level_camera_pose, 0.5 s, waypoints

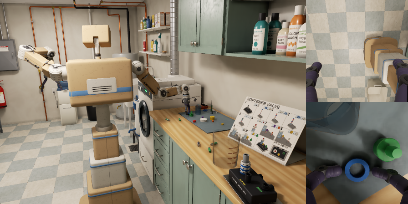R 294 633 1927, 11 99 -5, -34 -1 -94, 49, tips 0 -33 131, 0 32 131. L -841 366 1847, 0 100 0, 95 0 30, 126, tips 0 75 146, 0 -74 147. Base. Camera 642, -1 26 97, 100 2 0
R574658732511599495466499406049t500500500i500500500 L290592712500600500595500530126t500500500i500500500 B500500500

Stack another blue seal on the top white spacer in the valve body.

R574659732512599496466500406040t500505499i500495499
